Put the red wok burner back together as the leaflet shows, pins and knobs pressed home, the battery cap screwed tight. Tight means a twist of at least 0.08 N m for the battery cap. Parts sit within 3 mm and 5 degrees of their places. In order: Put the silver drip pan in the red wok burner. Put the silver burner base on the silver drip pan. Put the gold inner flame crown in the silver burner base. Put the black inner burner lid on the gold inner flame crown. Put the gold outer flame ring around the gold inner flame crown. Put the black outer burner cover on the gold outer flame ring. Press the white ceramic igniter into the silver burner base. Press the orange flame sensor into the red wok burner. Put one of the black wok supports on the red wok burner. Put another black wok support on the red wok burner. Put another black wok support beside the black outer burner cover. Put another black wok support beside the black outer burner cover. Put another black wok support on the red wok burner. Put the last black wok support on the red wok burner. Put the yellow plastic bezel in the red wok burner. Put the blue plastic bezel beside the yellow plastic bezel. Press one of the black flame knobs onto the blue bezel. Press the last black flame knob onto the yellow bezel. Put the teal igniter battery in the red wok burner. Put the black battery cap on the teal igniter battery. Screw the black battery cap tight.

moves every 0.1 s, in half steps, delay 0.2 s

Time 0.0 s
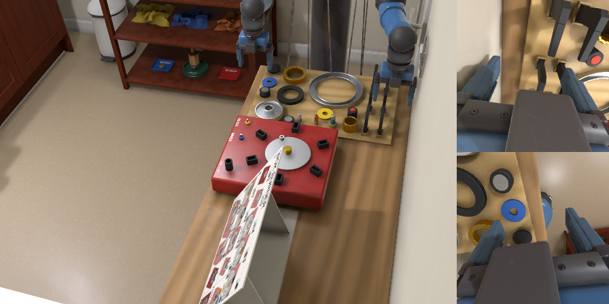C546 R497793641500600500405500530094e511757716 L603793583500600500405500530094e613750661

hold
R500494500 L500494500
R500480500e500482500 L500480500e500482500
R500464500e500464500 L500464500e500464500
R500460500e501456502 L500460500e500456500
R501470502e501466502 L501470502e501466502
R501484502e501482502 L501484502e501482502
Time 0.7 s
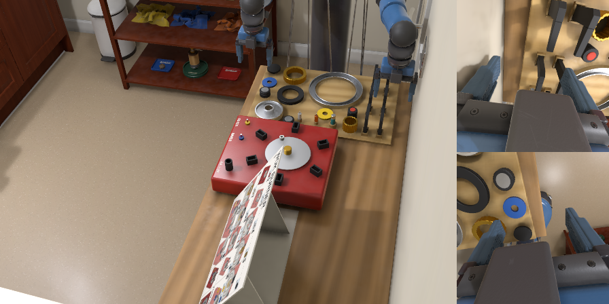C546 R497788640500600500405500530094e511754715 L603788583500600500405500530094e613746661

hold
hold
R470498513494504502500
R438496528489508504500
R415496543491512503500
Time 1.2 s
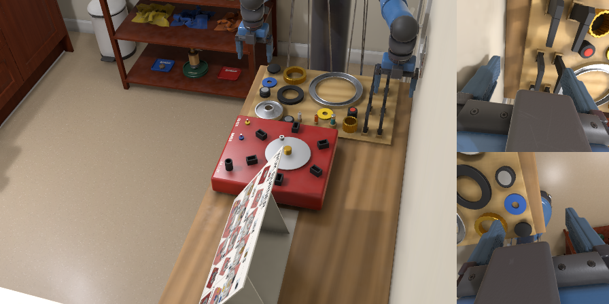C546 R496784641500600500405500530094e511749716 L603784583500600500405500530094e613741661

R403496551497514503500
R400496552499514504500
R398496553499514504500
R400496552501514502500
R400496552503514501500
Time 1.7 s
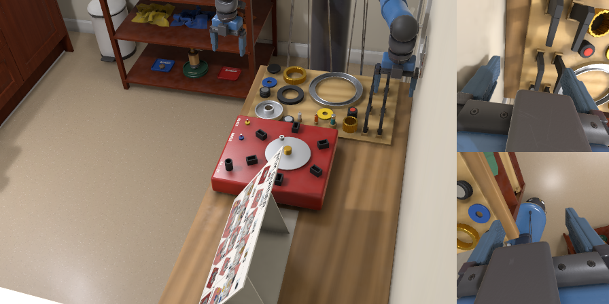C546 R474783652497600494408499540094e509750723 L603784584500600500405500530094e613741661

R398496553503514501500
R398496553501516502500
R398496553501516502500
R400496552503514501500
R413496548504512499500
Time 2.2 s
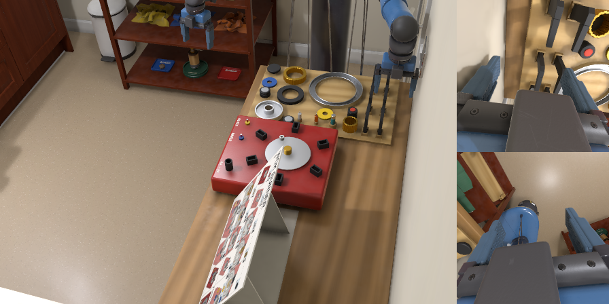C546 R444782668495600495416499554094e503749722 L603784583500600500405500530094e613741661

R430496537504510499500
R460496520
R487496507
hold
hold
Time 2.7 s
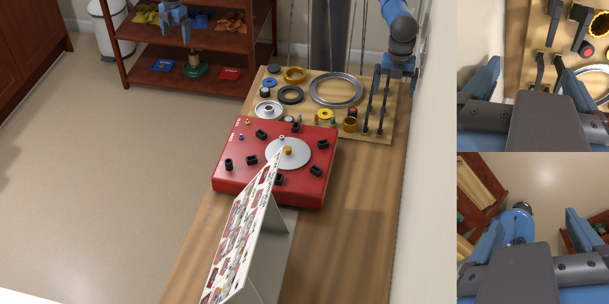C546 R426782677496600497420498560094e493747720 L603784583500600500405500530094e613741661

R500500500
hold
B500499501
B500495504
B499488508
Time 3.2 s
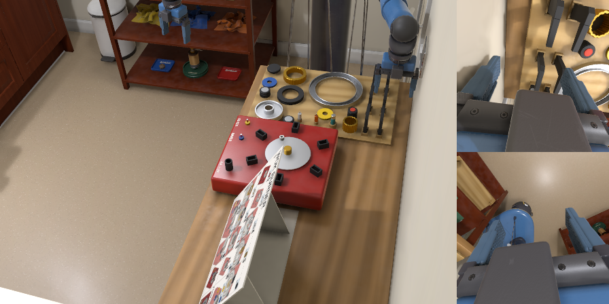C546 R426782677496600497420498560094e493747720 L603784583500600500405500530094e613741661

B499482512
B499476515
B499471519
B498466523
B498462526
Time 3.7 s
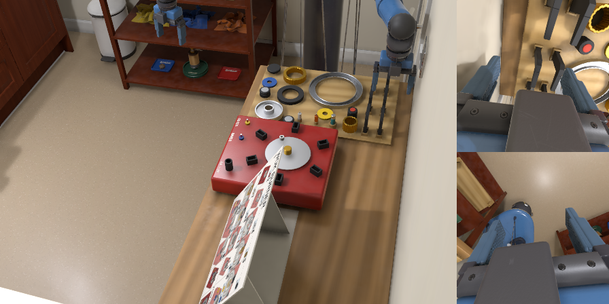C546 R420781674495600497418498557094e486747719 L602784588500600500403500526094e608741665

B498458529
B498454532
B498450534
B498447535
B499445537
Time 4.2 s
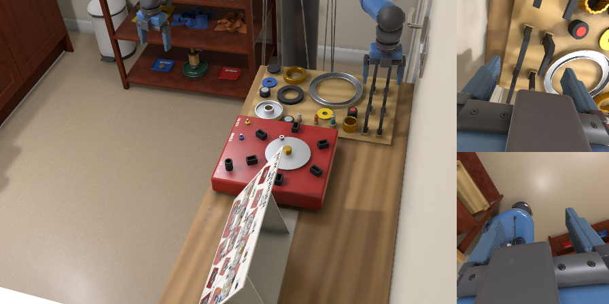C546 R406781665496600497412498548094e468747718 L596784599500600500401500515094e595741676

B499444539
B498443539
B498442539
B498442539
B498443539
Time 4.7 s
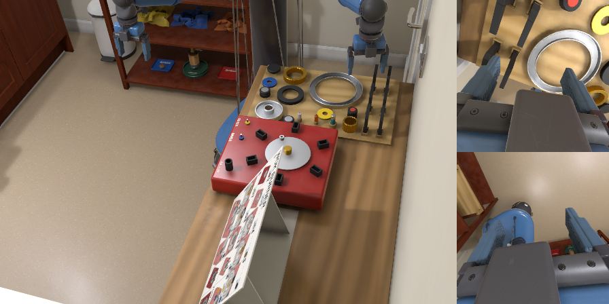C546 R388782651496600496406498534094e443747712 L585784613500600500400500500094e574741689

B498445537
B498447536
B498450534
B499453532
B499457530
